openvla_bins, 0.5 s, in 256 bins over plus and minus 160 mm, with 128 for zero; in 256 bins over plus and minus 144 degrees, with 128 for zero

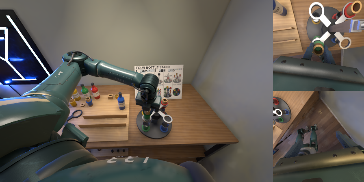R 381 91 102, 0 76 64, 87 32 -38, 110. L 61 106 497, 6 63 77, 95 19 -24, 32. Base. Head 30 40. Camera 595, 0 -77 -64

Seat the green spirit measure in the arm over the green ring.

128 128 128 128 128 128 255 128 134 133 128 128 128 60 128 128 128 128 128
